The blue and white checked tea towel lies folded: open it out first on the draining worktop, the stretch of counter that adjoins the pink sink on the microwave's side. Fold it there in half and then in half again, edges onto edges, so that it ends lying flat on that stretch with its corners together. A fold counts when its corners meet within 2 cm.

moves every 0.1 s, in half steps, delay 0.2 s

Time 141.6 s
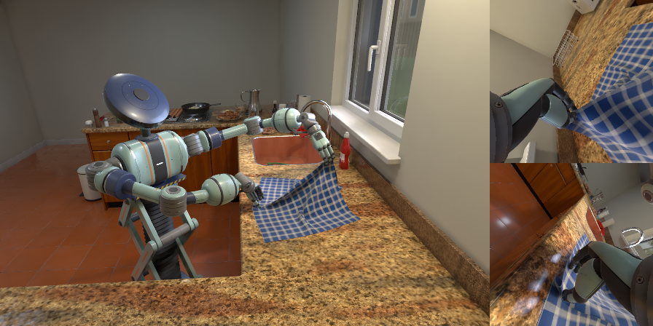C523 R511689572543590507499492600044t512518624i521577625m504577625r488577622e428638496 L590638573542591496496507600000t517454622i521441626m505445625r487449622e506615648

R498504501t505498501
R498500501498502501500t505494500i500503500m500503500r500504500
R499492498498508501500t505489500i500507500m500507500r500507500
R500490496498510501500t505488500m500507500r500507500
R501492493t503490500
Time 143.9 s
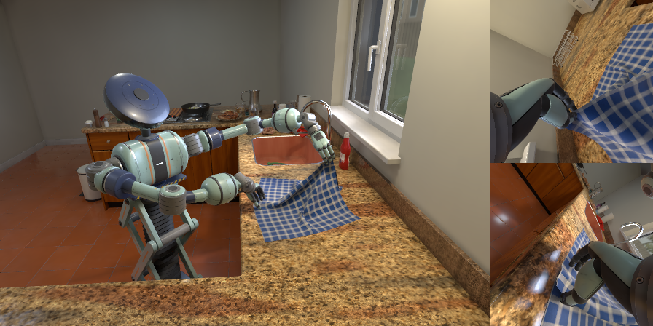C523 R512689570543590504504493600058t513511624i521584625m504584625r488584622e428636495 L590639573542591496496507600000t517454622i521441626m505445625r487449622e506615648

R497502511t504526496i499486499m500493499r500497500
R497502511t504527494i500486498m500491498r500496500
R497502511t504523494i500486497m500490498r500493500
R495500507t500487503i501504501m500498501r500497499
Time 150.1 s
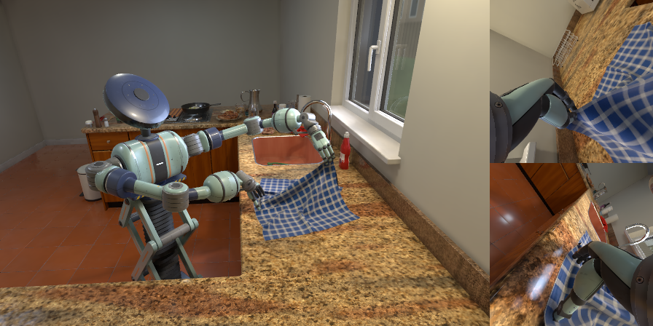C523 R512690574542591502501497600096t516486622i522610622m504606626r487607622e430636499 L590639573542591496496507600000t517454622i521441626m505445625r487449622e506615648

Rt502504501i500497501
Rt503501500i500495501
Ri500495502
Ri500494502
Rt503502500i500493502
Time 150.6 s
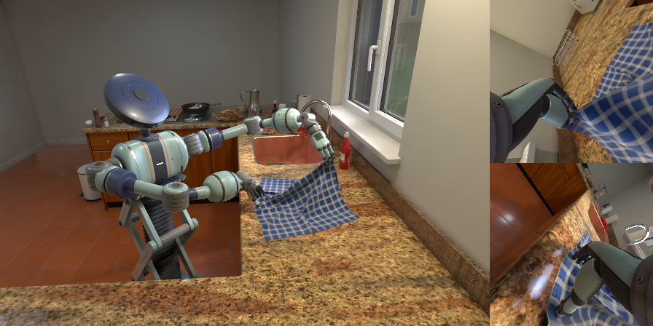C523 R512690574542591502501497600096t515491623i521608623m504606626r487607622e430636499 L590639573542591496496507600000t517454622i521441626m505445625r487449622e506615648

Rt503501500i500492502
Ri500493502
Ri500493502
Ri501493502
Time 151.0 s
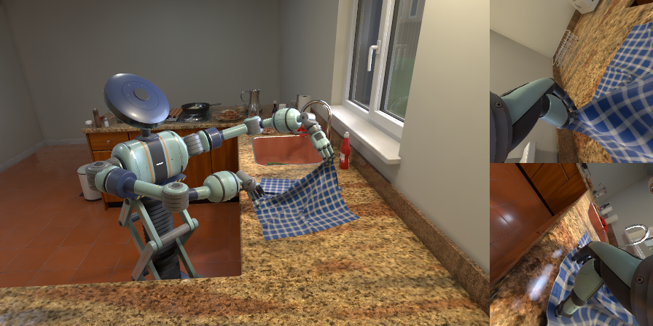C523 R512690574542591503501496600096t515491622i521602625m504606626r487607622e430636499 L590639573542591496496507600000t517454622i521441626m505445625r487449622e506615648

Ri501493502
hold
R497504499497500499500
hold
Ri502495501
Ri502496501
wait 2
Ri502497500
Ri502498500
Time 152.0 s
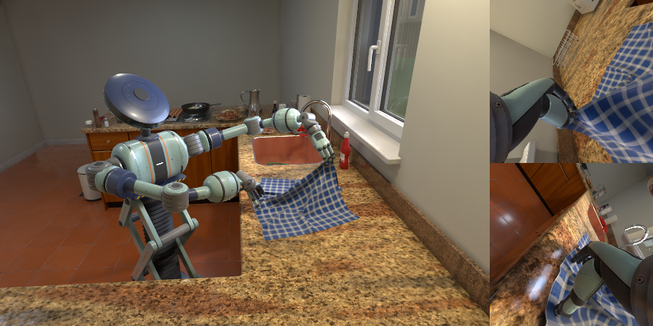C523 R512689574543590503501496600096t516491623i520598626m504606626r487607622e430636499 L590639573542591496496507600000t517454622i521441626m505445625r487449622e506615648

Rt501500500
hold
Ri502497501
Ri502496501
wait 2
R498500501i502495501
R498494501
R497486502i501495501
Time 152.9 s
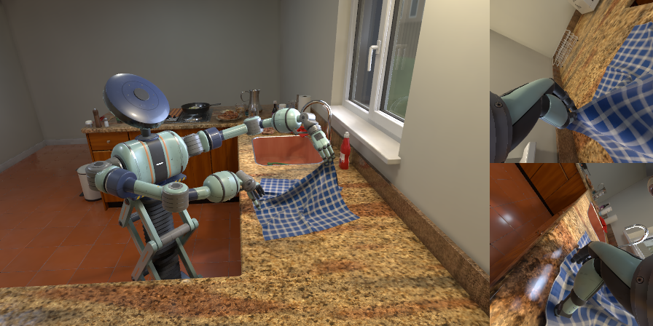C523 R512689574543590503501496600096t516491622i521598626m504606626r487607622e430636499 L590639573542591496496507600000t517454622i521441626m505445625r487449622e506615648

R497482502500500500500t498508503i500495502m500498500r500498500
R497484502t498512502i499499499m500495499r500495500
R497488502502500499500t498515502i499497499m500492500r500492500
R498494504t499511500i499497498m500490500r500490500
